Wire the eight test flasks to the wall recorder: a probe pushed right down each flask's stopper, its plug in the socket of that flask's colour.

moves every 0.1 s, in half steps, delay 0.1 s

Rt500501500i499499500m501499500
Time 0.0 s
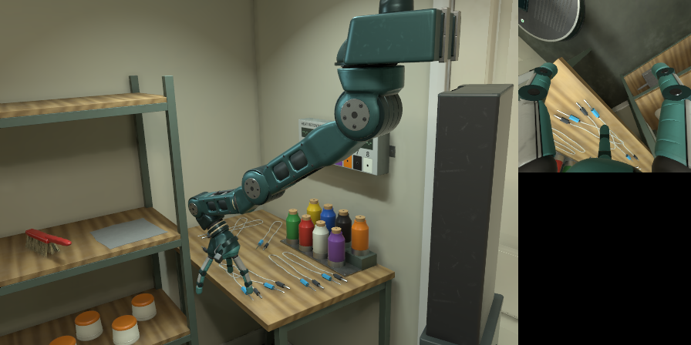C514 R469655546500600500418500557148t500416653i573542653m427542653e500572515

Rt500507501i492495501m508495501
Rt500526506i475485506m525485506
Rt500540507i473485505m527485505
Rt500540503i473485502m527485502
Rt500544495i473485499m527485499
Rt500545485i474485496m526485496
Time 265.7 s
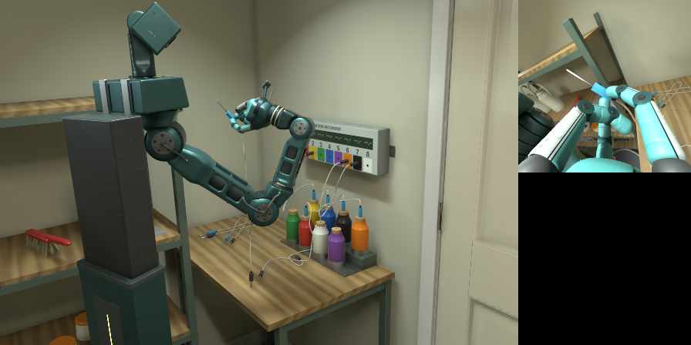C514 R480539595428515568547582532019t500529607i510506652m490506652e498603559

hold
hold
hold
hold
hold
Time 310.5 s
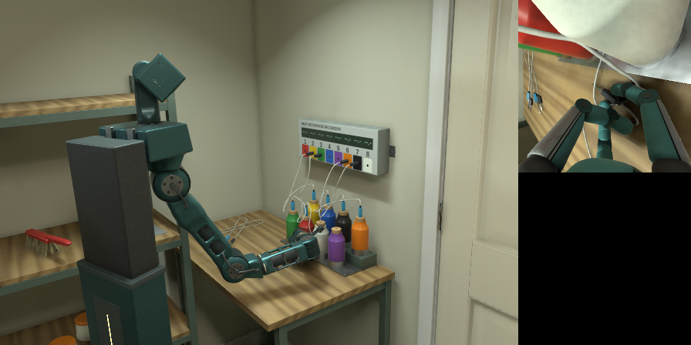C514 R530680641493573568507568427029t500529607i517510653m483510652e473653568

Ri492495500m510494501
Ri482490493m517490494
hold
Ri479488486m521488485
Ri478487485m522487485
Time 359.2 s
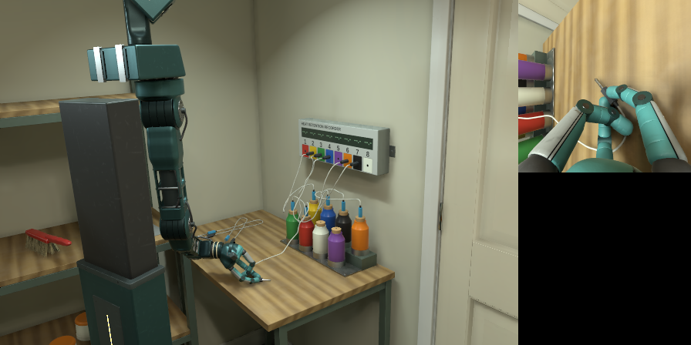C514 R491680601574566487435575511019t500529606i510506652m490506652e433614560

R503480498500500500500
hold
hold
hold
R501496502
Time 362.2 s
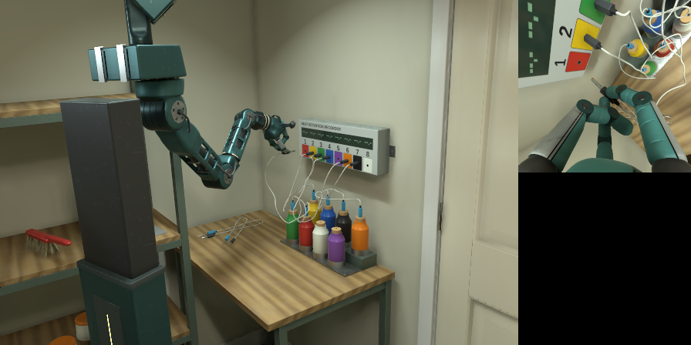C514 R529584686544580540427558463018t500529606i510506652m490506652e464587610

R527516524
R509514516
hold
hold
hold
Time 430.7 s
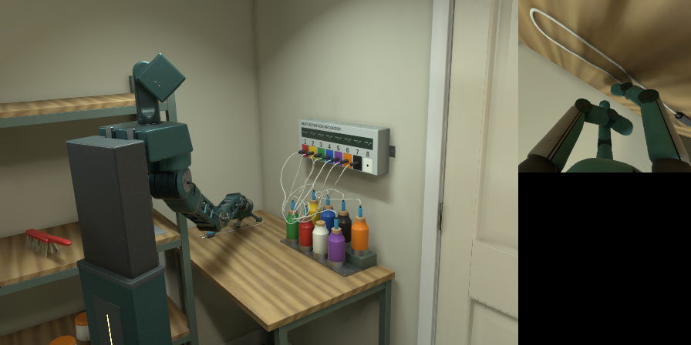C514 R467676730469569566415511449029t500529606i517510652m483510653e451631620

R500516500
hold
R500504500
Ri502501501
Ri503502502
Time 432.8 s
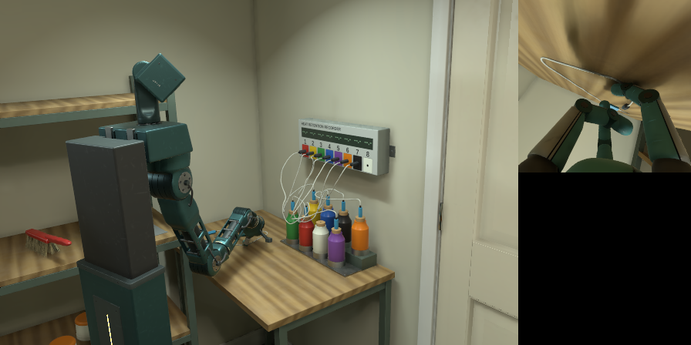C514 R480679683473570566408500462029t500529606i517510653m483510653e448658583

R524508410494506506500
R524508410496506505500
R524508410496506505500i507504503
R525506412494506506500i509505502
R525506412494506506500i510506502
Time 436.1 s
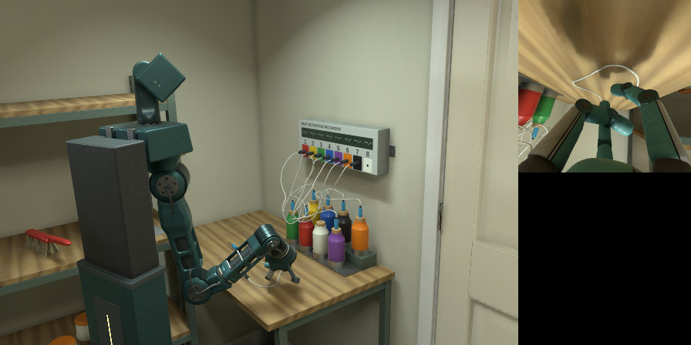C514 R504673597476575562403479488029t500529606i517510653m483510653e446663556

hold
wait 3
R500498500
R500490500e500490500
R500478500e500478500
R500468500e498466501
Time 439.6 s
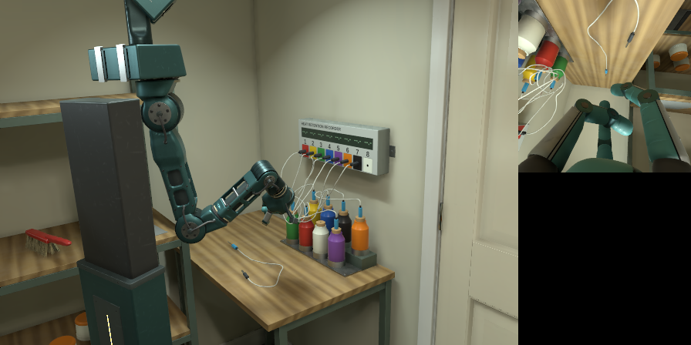C514 R504624597476575562403479488029t500529606i517510653m483510653e445613556

R492508518505514520500
R488514528504522532500
R483518535507530540500
R482520540508534546500
R479522544505538550500
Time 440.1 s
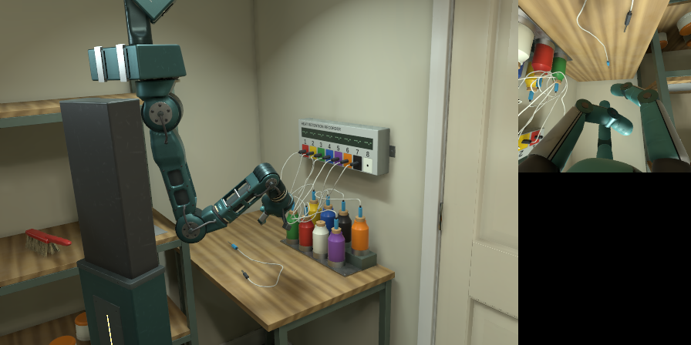C514 R501627604471564571411455504029t500529606i517510653m483510653e444613557

R480524546504540551500
R481526548501540550500
R481526548501540550500
R481526548500540548500
R480526546498540549500
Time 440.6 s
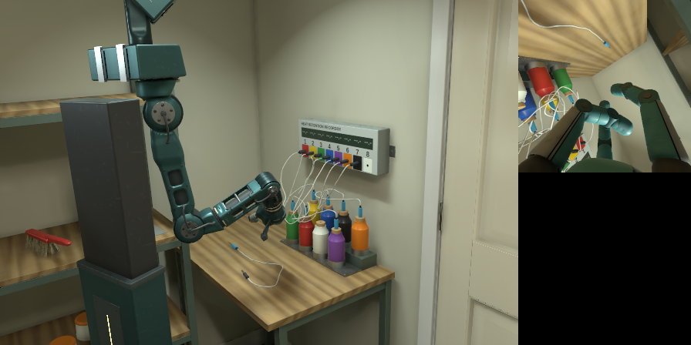C514 R496633617473548584447420529029t500529606i517510653m483510653e442613558

R480526546497540548500
R480528546497540548500
R480528546495540547500
R483526547493540548500
R483526547492540546500
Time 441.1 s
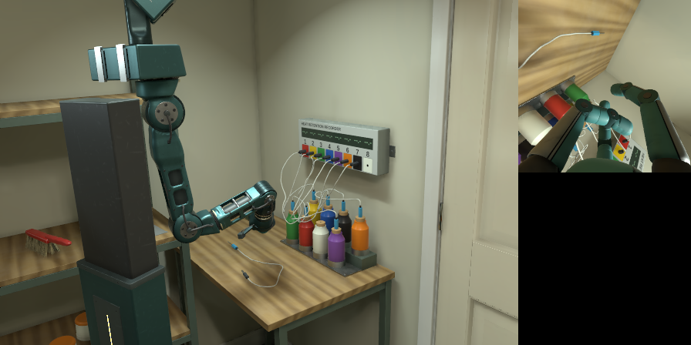C514 R491640630486541590500409542029t500529606i517510653m483510653e440613559

R482526545492540546500
R481526543492540546500
R483524542491540544500
R482524540489540545500
R480524541489538545500
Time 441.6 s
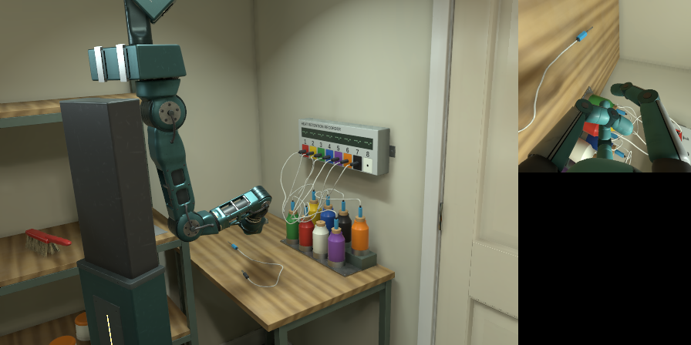C514 R487647642501546589552423538029t500529606i517510653m483510653e441613561

R480524541487538546500
R482522540486540547500
R481522539486540547500
R480520537486540547500
R481518536484540548500
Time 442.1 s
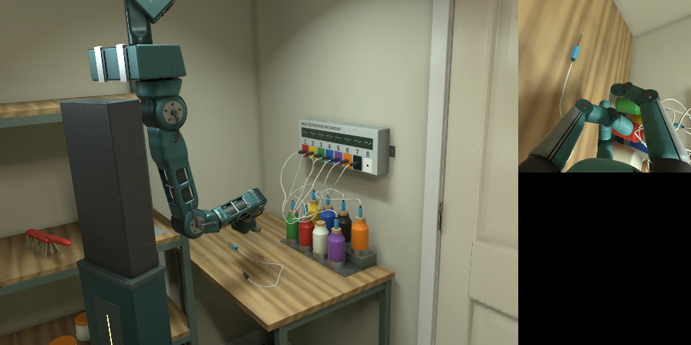C514 R482654653510559580589459519029t500529606i517510653m483510653e443612565

R480518534483540547500
R480518534481540548500
R479518533482540549500
R481516532482540549500
R481516527479540549500
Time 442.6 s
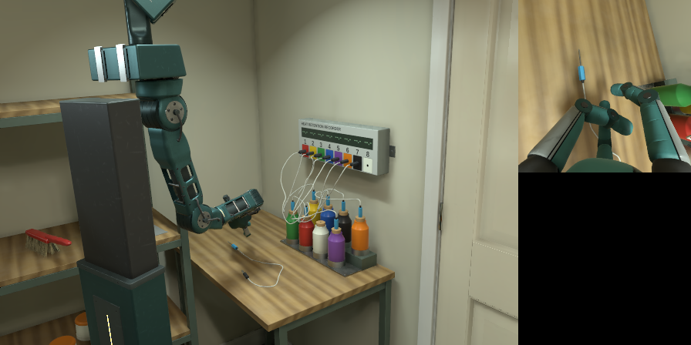C514 R476659662508575566599503486029t500529606i517510653m483510653e447611572

R483514526479540549500
R483514523479542549500
R485516522478542550500
R486516520478542550500
R488514516477542548500
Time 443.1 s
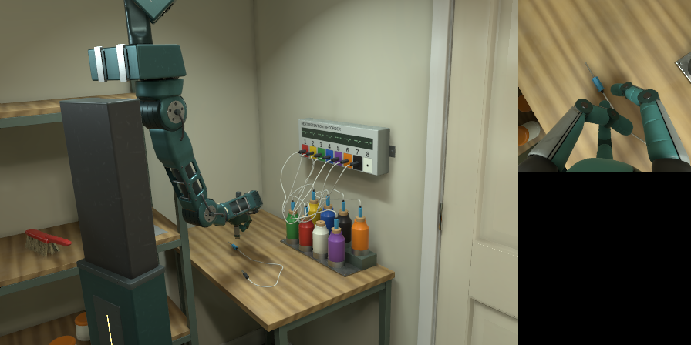C514 R471664668492587549576537447029t500529606i517510653m483510653e451608579

R491512512480538541500
R493512508483530535500
R496520505490520522500
R498526501496510509500
R500518500
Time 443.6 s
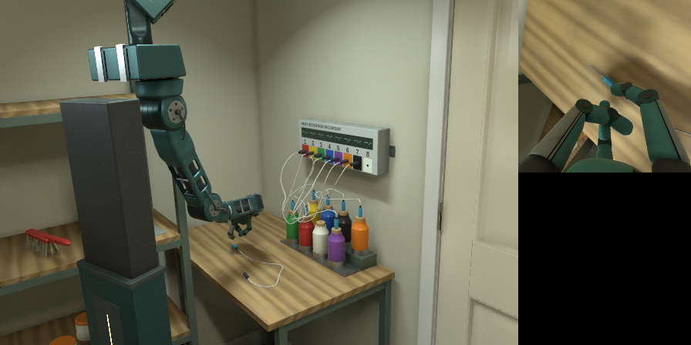C514 R469669670477588540544547424029t500529606i517510653m483510653e453607583

hold
R500500500
hold
hold
hold
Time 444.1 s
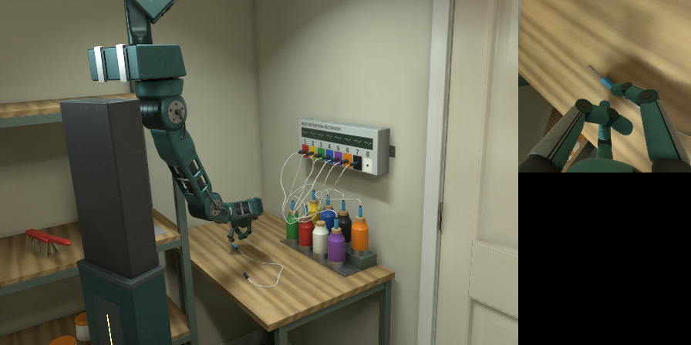C514 R469670670477588541544547423029t500529606i517510653m483510653e453607583

R498520504500502500500
R494538506
R493542508500502500500
R496534509
R497524506
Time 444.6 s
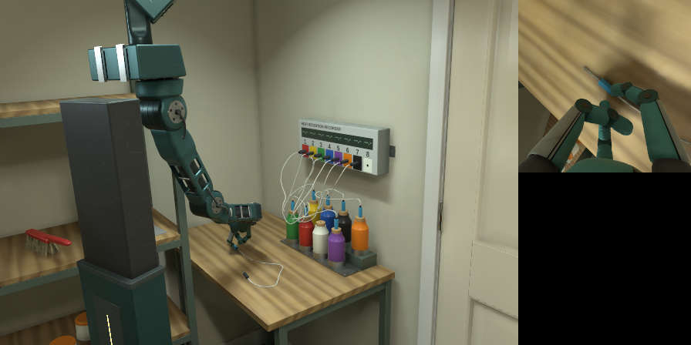C514 R468677672477588541543547423029t500529606i517510653m483510653e455604587

R498516501
hold
hold
R500500500
hold
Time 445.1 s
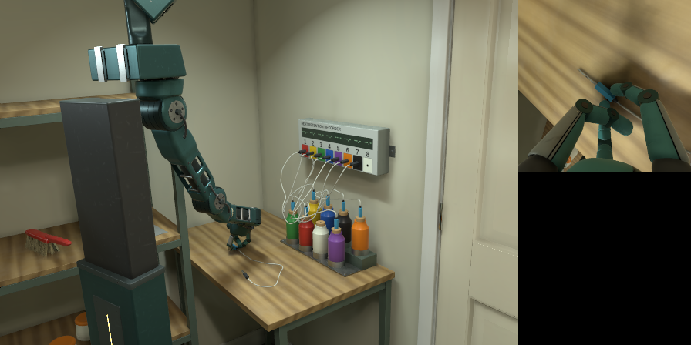C514 R468680672477588541543547423029t500529606i517510653m483510653e456604588

hold
Ri492495500m509495500
Ri482490493m518490493
hold
Ri479488487m521488487
Ri478487485m522487485
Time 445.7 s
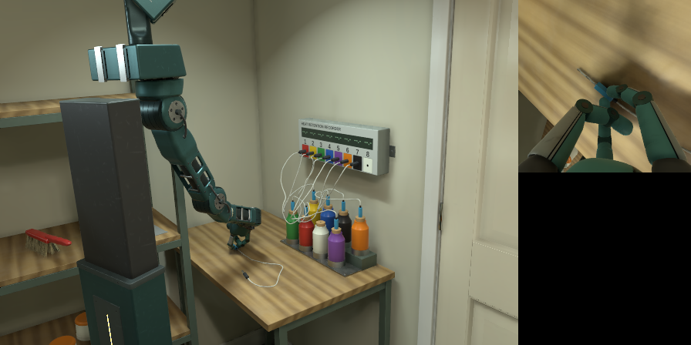C514 R468680672477588541543547423020t500529606i511506652m489506652e456604588

Rm521488485
Ri479488485
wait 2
R500484500
R502468499
R510452497505492493500
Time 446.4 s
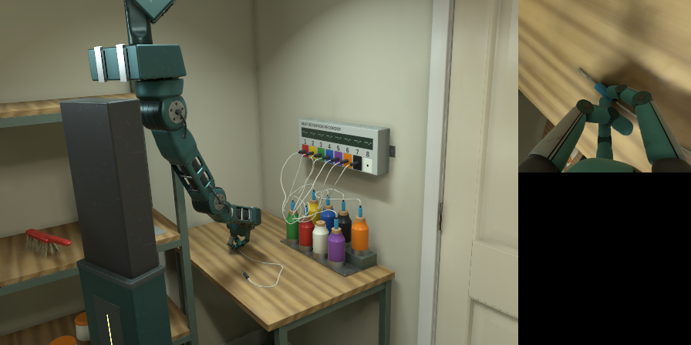C514 R468678672477588541543547423019t500529606i510506652m490506652e454605586

R519442494511482482500
R531442487516470468500
R544446480519462457500
R551446473521460451500
R553448467520460450500
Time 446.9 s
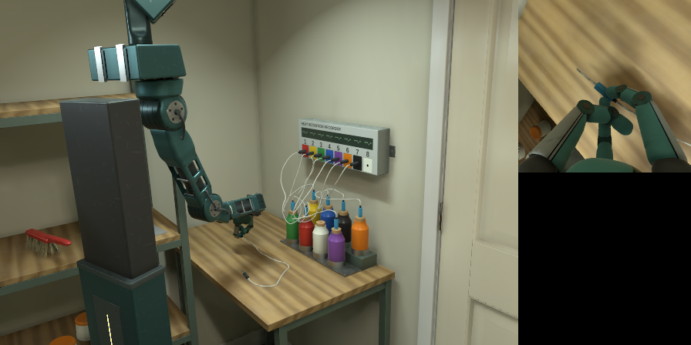C514 R476663669491587548571540442019t500529606i510506652m490506652e453608580

R553452463518460451500
R553454460515462450500
R551458457512464449500
R550460455511464447500
R551460452510464448500
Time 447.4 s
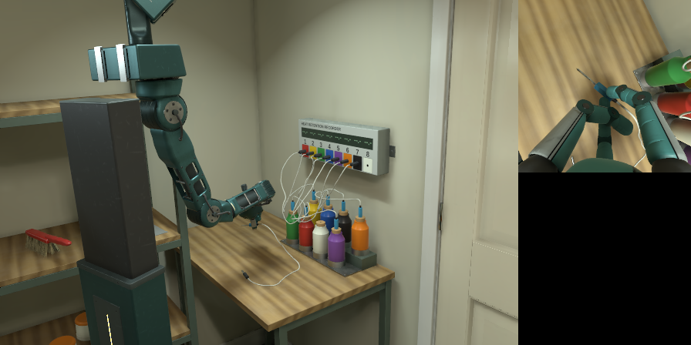C514 R491650658511578561597505477019t500529606i510506652m490506652e453609574

R549462449510466448500
R548462447508466449500
R547462445508466449500
R546460444511468447500
R542460441512468445500
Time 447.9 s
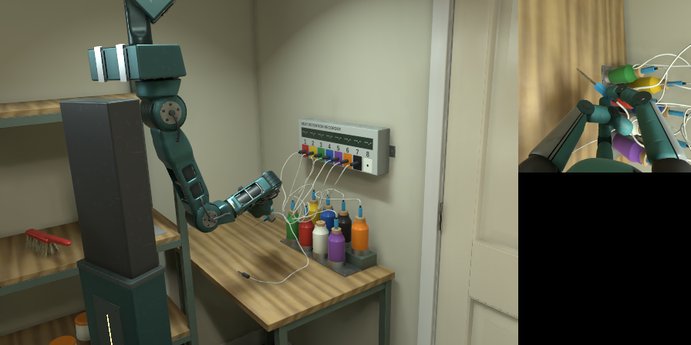C514 R504640644524564573591459506019t500529606i510506652m490506652e452611567

R539458439513468442500
R538458437514470439500
R539458439507470440500
R544456445501470442500
R556454452497472446500
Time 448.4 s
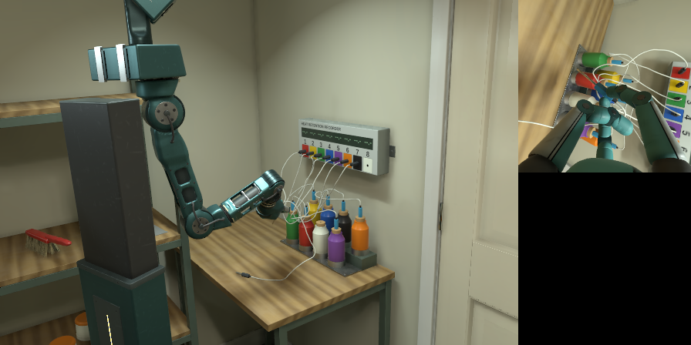C514 R515628627529542586552418522019t500529606i510506652m490506652e449612561

R568454461491472452500
R581458481486474460500
R594464499487478469500
R599470517487484482500
R594476531486488492500
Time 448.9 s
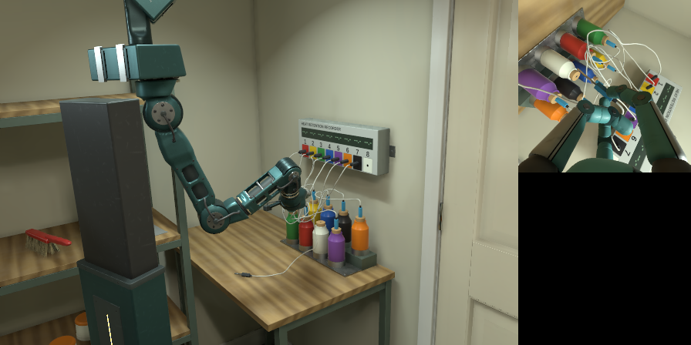C514 R536617621523540589512408538019t500529606i510506652m490506652e470605564

R566488543
R535496549
R518500552
R517500550
R519506549
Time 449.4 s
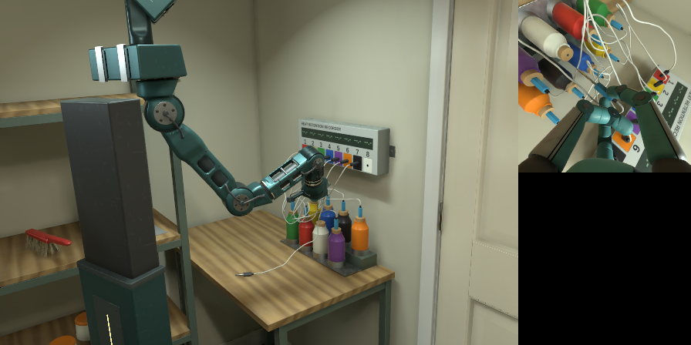C514 R549615633520544588509410543019t500529606i510506652m490506652e481597572

R521514545
R513526527
R502534508
R493540492
R488540486
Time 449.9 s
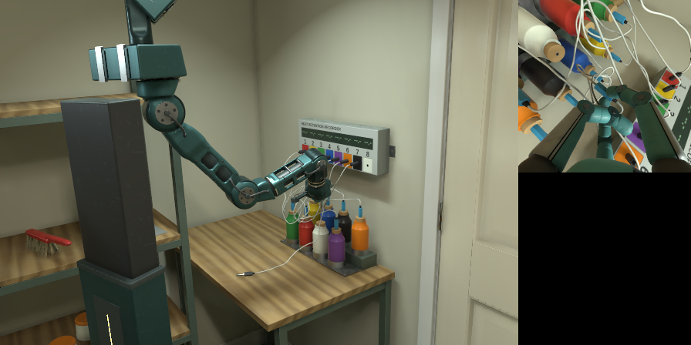C514 R552621641520544588509410543019t500529606i510506652m490506652e482596574

R489528488
hold
hold
hold
hold
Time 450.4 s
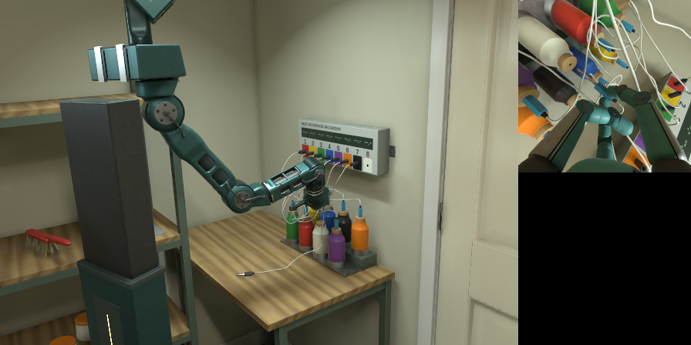C514 R551626639520544588509410543019t500529606i510506652m490506652e480597573

hold
hold
hold
hold
R500488500497498499500
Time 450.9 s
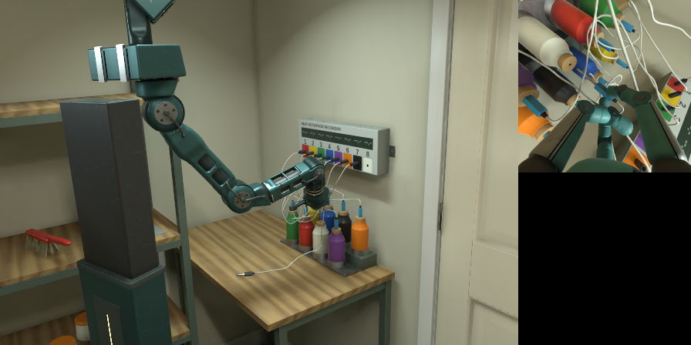C514 R551625639520544587509410543019t500529606i510506652m490506652e480597573

R499478498496498500500
R499482498
R499494498
hold
hold
hold
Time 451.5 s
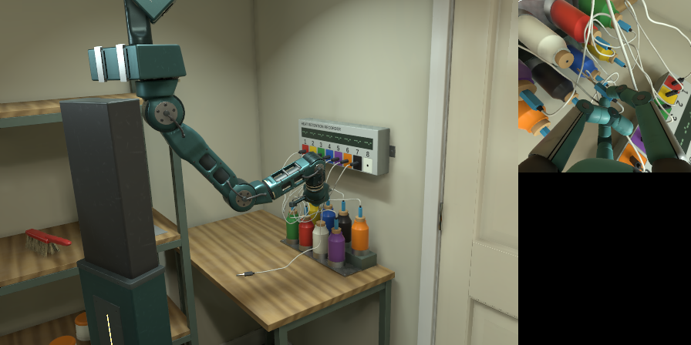C514 R551622639519546587509411545019t500529606i510506652m490506652e481596574

hold
R510506490
R520510482499502498500
R515508487
R504502495500500500500
hold
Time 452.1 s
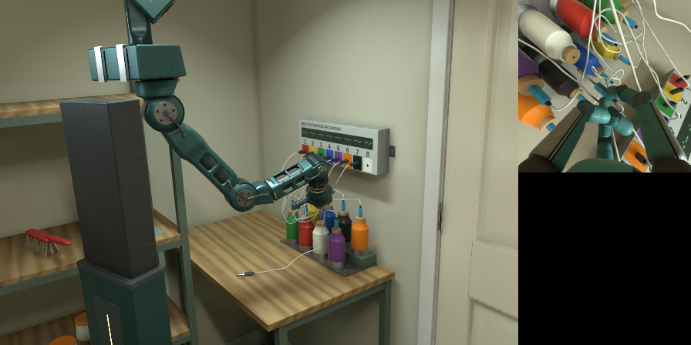C514 R553624636520546586509411545019t500529606i510506652m490506652e482596573

hold
R500500500
hold
hold
hold
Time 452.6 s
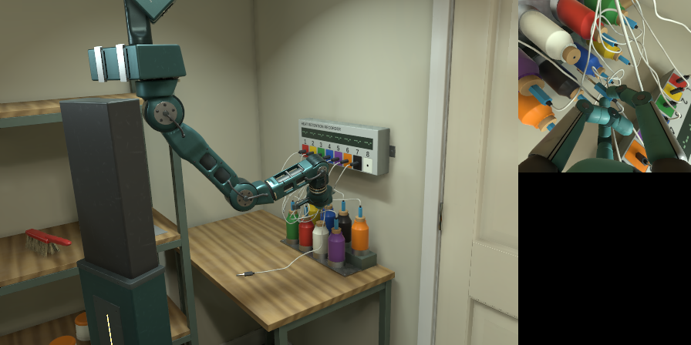C514 R553624636520546587509411545019t500529606i510506652m490506652e482596573

hold
R498500501
R498504504
R496508505502500499500
R496510505
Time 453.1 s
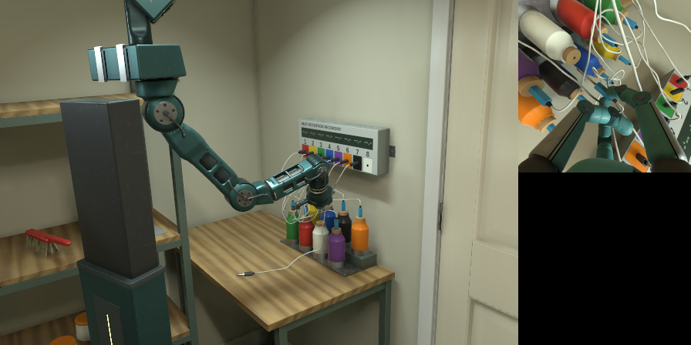C514 R553625637520545587509411545019t500529606i510506652m490506652e482596573

R497508506501498497500
R495508507501498497500
R494510506
R496510505502500499500
R497510506502500499500
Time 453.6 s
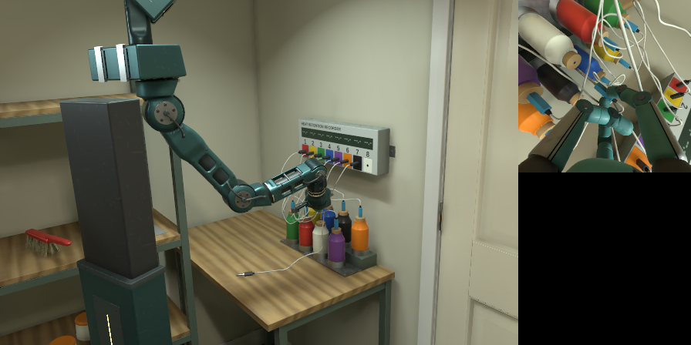C514 R552627638520544587507410544019t500529606i510506652m490506652e480597573

R497510506502500499500
R499508505
R500508504
R503510505
R505510504
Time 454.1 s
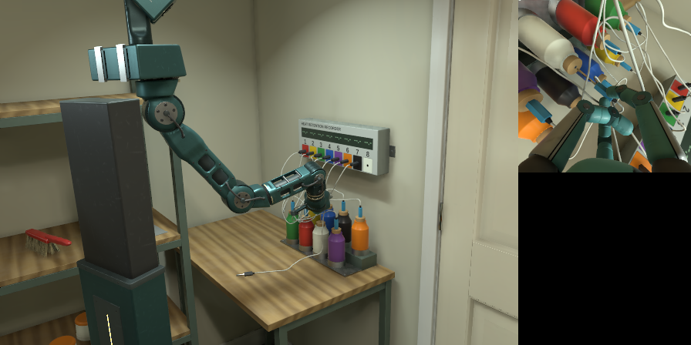C514 R552630640520543588506410543019t500529606i510506652m490506652e480597573

R501510502
R500510500
R500512500
R500512500
R500512500
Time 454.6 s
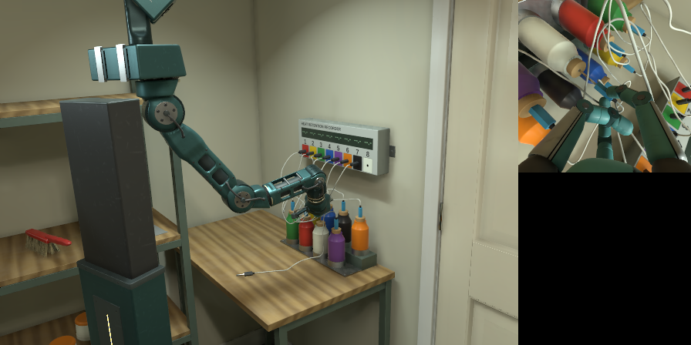C514 R552633640520543588506410543019t500529606i510506652m490506652e480597574

R500512500
R500510500
R500512500
R500510500
hold
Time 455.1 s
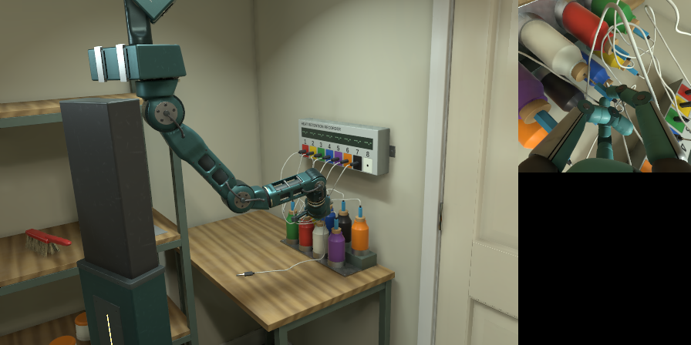C514 R552635640520543588506410543019t500529606i510506652m490506652e480597573

hold
R500506500
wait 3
Ri507504499m492504499
Ri511506499m489506499
Ri511506498m489506498
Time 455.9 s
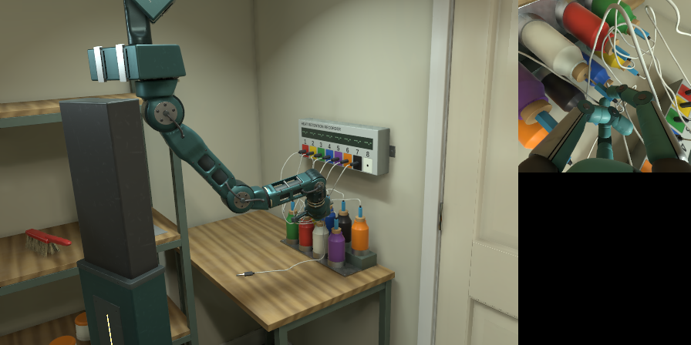C514 R552636640520543588506410543024t500529606i514508651m486508651e480597573

Ri509505501m491505501
Ri501500501m499501501
Ri497498502m502499502
Rm504498501
Rm503498501
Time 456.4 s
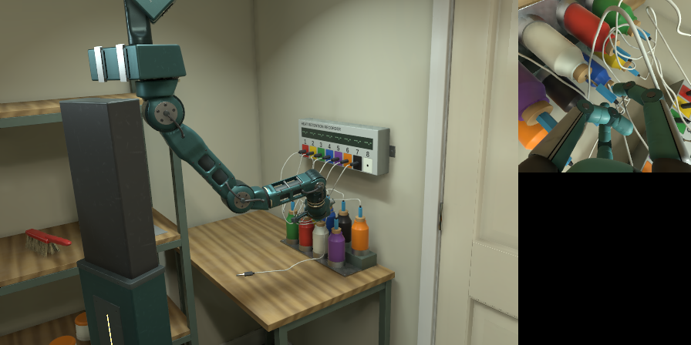C514 R552636640520543588506410543032t500529606i519511652m481511652e480597573

hold
hold
R498494488
R493488476
R490484471500506500500
R487486473500512500500
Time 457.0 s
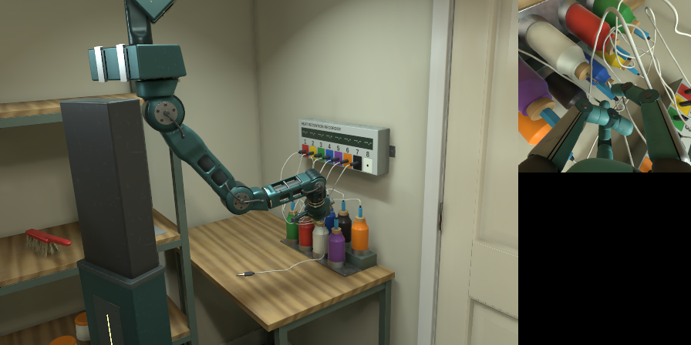C514 R551634637521543588507410543030t500529606i518510652m483510652e478599571

R483488478500522500500
R479490484500528500500
R482494492502526499500
R486496499502522499500
R488498502500522500500
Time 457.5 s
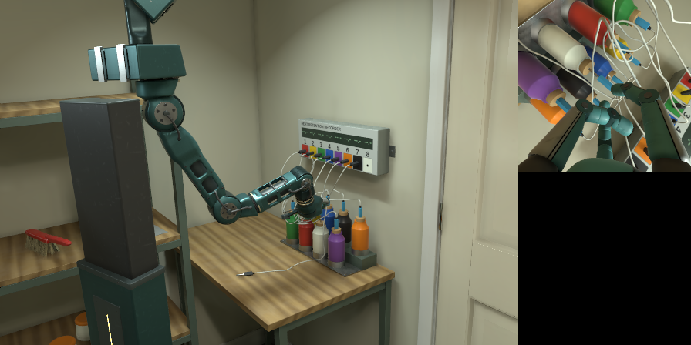C514 R547632632539543581515410541029t500529606i518510652m483510652e467605569

R488498502500522500500
R485498506500528500500
R483500507500530500500
R488500507500520500500
R497498502500508500500
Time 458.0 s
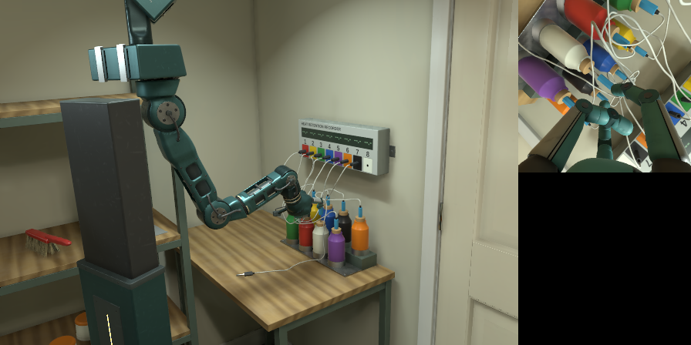C514 R544631633557543570524410536029t500529606i518510652m483510652e459608570

hold
hold
hold
hold
R498500501
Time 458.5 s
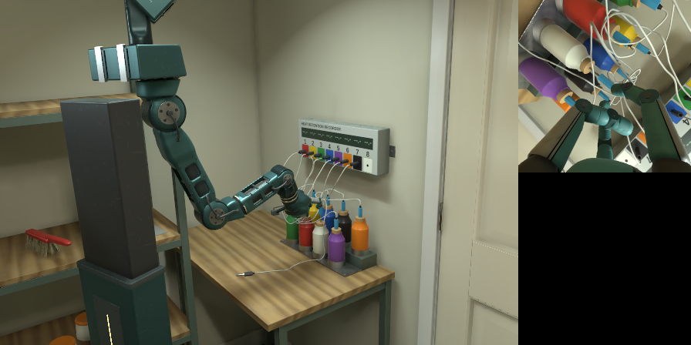C514 R544631633558544569525410536029t500529606i518510652m483510652e459608570

hold
R499504503502502499500
R497524506507506496500
R493546511512512493500
R495554515516516491500
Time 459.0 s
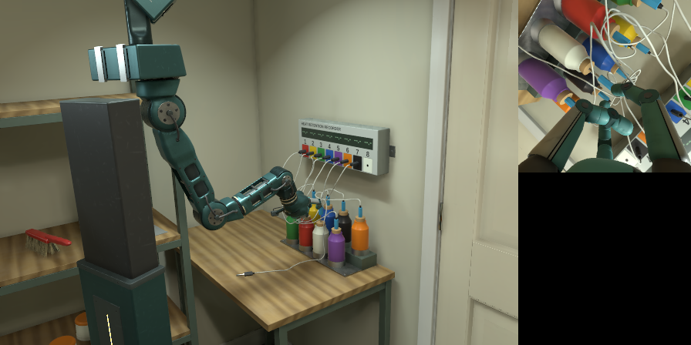C514 R544635634561540568524408532029t500529606i518510652m483510652e455610568

R498552517516516491500
R504548519512514493500
R511542519509510495500
R518528520
R522516522
